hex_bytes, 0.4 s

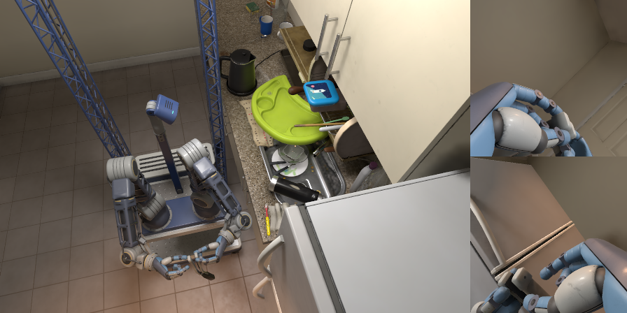R -192 1163 311, 96 -8 29, 26 -23 -94, 13, tips 12 21 104, 13 57 106, 6 36 62, -9 34 55. L -147 1148 332, -95 -18 -24, -25 6 97, 1, tips 13 -30 106, 22 -56 106, 5 -32 88, -9 -32 89. Camera 2238, -1 84 55, 100 1 0

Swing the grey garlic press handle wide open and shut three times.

7E380C8027FD8277B1EC08008468087FE7B1804800800800800800800800800800800800800FFF800800800800800800800800800800800800
